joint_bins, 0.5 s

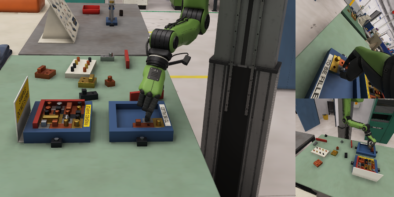R joints -4 -1 99 -56 -22, 466 -158 52, 6 -20 -98, 96 30 0, 8, tips 15 30 124, 16 62 125, 7 45 63, -10 43 55. Torso joints 932. Base. Camera 1447 264 558, -84 -37 -39, -41 91 4

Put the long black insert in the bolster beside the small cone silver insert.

128 128 149 108 130 23 128 128 128 127 129 128 127 127 135 128 126 136 128 128 128 128
